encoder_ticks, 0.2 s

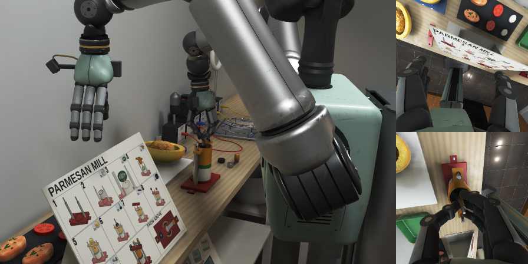R joints 5 123 -36 94 -67 34 -78, 281 -663 173, -13 7 -99, -95 28 14, 6, tips 0 -12 144, 23 5 145, 0 12 147, -23 8 145. L joints 149 -5 -123 84 -56 62 -89, 482 -63 376, 0 0 -100, 0 -100 0, 126, tips 0 76 145, 23 -74 147, 0 -74 147, -23 -74 147. Torso joints 752. Base. Camera 213 964 697, 5 -95 -30, -100 -7 5
2109,3446,1641,3117,1284,2440,1165,6,0,-12,144,23,5,145,0,12,147,-23,8,145,3743,1989,647,3009,1414,2754,1040,126,0,76,145,23,-74,147,0,-74,147,-23,-74,147,752,0,0,2048

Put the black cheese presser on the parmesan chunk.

2110,3441,1637,3119,1289,2434,1168,0,0,-8,142,23,5,145,0,2,143,-23,7,145,3744,1989,647,3009,1414,2754,1040,126,0,76,145,23,-74,147,0,-74,147,-23,-74,147,752,0,0,2048
